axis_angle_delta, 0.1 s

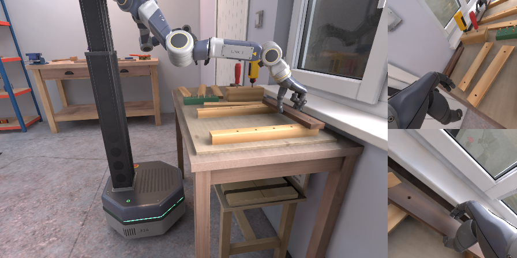R 641 -443 822, -2 -1 -100, 100 1 -2, 43, tips 15 17 124, 24 75 125, 6 75 125, -10 43 56, -22 41 51. L 443 326 939, 0 0 -100, -82 57 0, 52, tips 15 -13 124, 24 -80 125, 6 -80 125, -10 -40 66, -21 -39 60. Base. Camera 171 -1137 1065, 13 91 -39, 99 -15 -2

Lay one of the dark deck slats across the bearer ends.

right position: 0.0 0.0 -0.1; gripper: 2.8; thumb: 0.1 2.0 -0.4; index: -0.1 -1.0 -0.2; middle: 0.0 -0.9 -0.2; ring: 0.0 0.0 0.0; little: 0.0 0.0 0.0
left position: 0.0 0.0 0.0; thumb: 0.0 0.0 0.0; index: 0.0 0.0 0.0; middle: 0.0 0.0 0.0; ring: 0.0 0.0 0.0; little: -0.1 0.0 -0.1
base: 0.0 0.0 0.0
